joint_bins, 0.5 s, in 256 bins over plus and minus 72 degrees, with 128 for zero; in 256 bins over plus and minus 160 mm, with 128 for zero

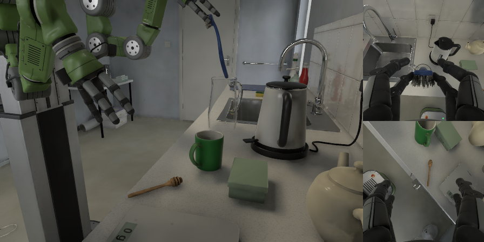R joints 29 -29 60 101 144 146 142, 440 -293 187, 43 17 -89, 75 -62 24, 126, tips 18 -74 147, 18 74 147, -18 74 147, -18 -74 147. L joints 2 -1 75 89 114 155 -156, 559 211 436, 74 2 -68, 3 -100 0, 55, tips 18 35 147, 18 -35 147, -18 -25 151, -18 24 151. Torso joints 829. Camera 764 -755 339, -31 90 -30, 95 32 -1

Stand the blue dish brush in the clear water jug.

128 128 128 128 128 128 128 255 128 128 128 128 128 128 128 128 128 128 128 128 128 133 91 138 148 103 148 111 128 128 128 128 128 128 128 128 128 128 128 128 128
